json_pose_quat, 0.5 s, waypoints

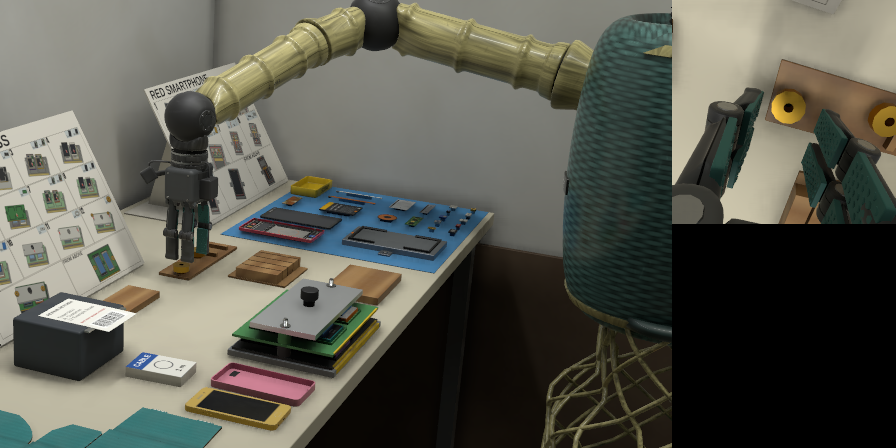R 838 47 857, -1 2 -100, -22 -97 -1, 44. Base. Camera 372 1862 1494, 11 -95 -30, -99 -13 7
{"arm": {"position": [0.838, 0.047, 0.857], "rotation": [0.007, -0.994, 0.113, 0.007], "gripper": 0.044}, "base": [0.000, 0.000, 0.000]}

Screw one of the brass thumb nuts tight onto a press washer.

{"arm": {"position": [0.843, 0.046, 0.848], "rotation": [0.006, -0.994, 0.111, 0.001], "gripper": 0.036}, "base": [0.000, 0.000, 0.001]}
